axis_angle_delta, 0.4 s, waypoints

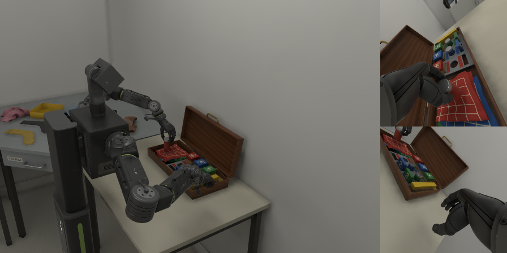R 371 -315 147, 19 9 -98, 89 41 21, 43, tips 12 12 104, 18 67 105, 3 68 105, -11 68 102, -24 69 92. L 494 204 125, 0 1 -100, -35 94 0, 29, tips 13 -20 104, 18 -62 106, 4 -62 105, -10 -56 102, -23 -58 92. Base. Camera -394 -1358 1048, 50 75 -42, 84 -55 2

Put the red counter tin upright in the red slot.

right position: 0.0 -0.1 0.0; rotation: 1.00 -0.02 0.10 0.1; gripper: 4.4; thumb: 0.0 0.0 0.0; index: 0.0 0.0 0.0; middle: 0.0 0.0 0.0; ring: 0.0 0.0 0.0
left position: 0.5 -13.8 -1.4; rotation: -0.01 0.01 -1.00 27.2; gripper: 1.5; thumb: 0.1 -1.5 -0.4; index: -0.1 1.1 -0.2; middle: 0.0 0.5 -0.1; ring: 0.0 0.0 0.0; little: 0.0 0.0 0.0
base: 0.0 0.0 0.0
